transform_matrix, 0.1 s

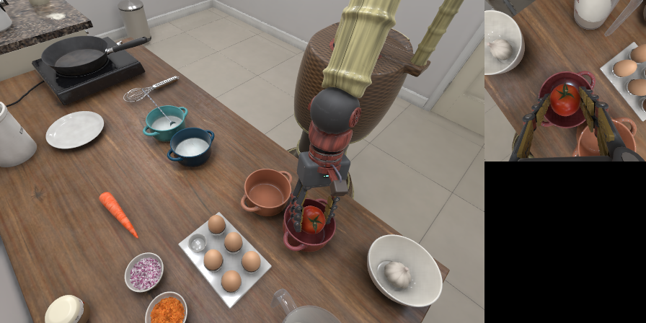R 610 281 77, 15 21 -97, 82 -58 0, 63. Camera 938 374 643, -44 -45 -78, -73 68 2
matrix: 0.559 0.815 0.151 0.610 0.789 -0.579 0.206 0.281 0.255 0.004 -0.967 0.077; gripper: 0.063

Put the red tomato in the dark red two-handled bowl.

matrix: 0.559 0.815 0.155 0.612 0.788 -0.580 0.208 0.283 0.259 0.006 -0.966 0.062; gripper: 0.062
